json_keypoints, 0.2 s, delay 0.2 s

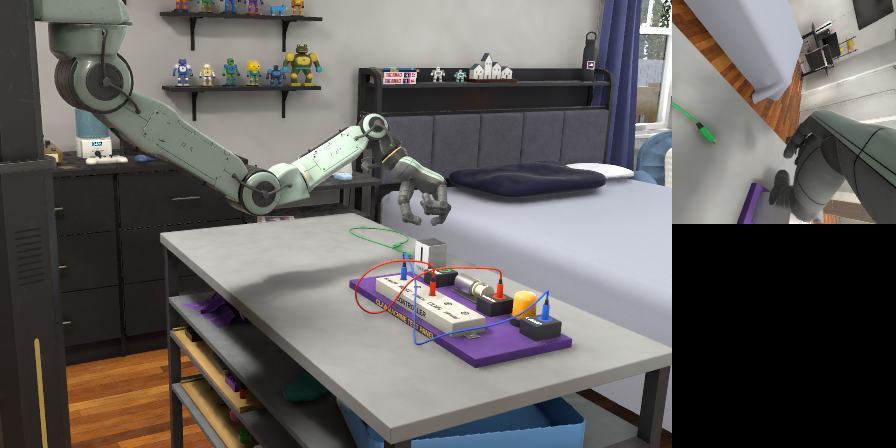R 773 -263 108, -28 -40 -87, 85 -53 -3, 11, tips 22 35 129, 24 78 131, 8 52 89, -14 49 79. Base. Camera -614 -1278 536, 70 67 -24, 69 -72 2
{"arm": {"points": [806.5, -214.8, 213.0, 759.9, -254.7, 108.7, 786.3, -271.0, 107.8], "thumb": [22.1, 34.9, 128.7], "index": [23.5, 77.8, 130.8], "middle": [8.2, 52.5, 89.2], "ring": [-13.6, 48.5, 79.2]}, "base": [0.0, 0.0, 0.000]}

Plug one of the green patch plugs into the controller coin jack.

{"arm": {"points": [835.6, -155.4, 167.8, 798.4, -184.5, 56.4, 824.6, -201.4, 56.4], "thumb": [22.1, 34.7, 128.7], "middle": [8.2, 52.5, 89.1], "ring": [-13.6, 48.5, 78.9]}}
